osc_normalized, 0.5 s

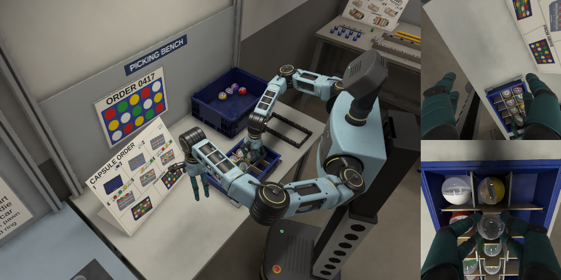R 391 -96 61, 0 0 -100, -90 43 0, 29, tips 19 -23 131, 19 23 130, -19 22 130, -19 -22 131. L 550 255 250, 0 0 -100, 64 -77 0, 112, tips 18 66 131, 19 -66 131, -19 -66 131, -19 66 131. Base. Camera 311 874 1160, 19 -66 -72, -96 -28 0

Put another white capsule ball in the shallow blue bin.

[0.000, -0.004, -0.008, 0.000, 0.000, 0.000, 0.39, 0.001, -0.062, 0.009, 0.000, 0.094, 0.021, 0.000, 0.094, 0.021, 0.000, -0.099, 0.021, 0.000, 0.000, 0.000, 0.000, 0.000, 0.000, -1.00, 0.000, 0.000, 0.000, 0.000, 0.000, 0.000, 0.000, 0.000, 0.000, 0.000, 0.000, 0.000, 0.000, 0.000, 0.000]
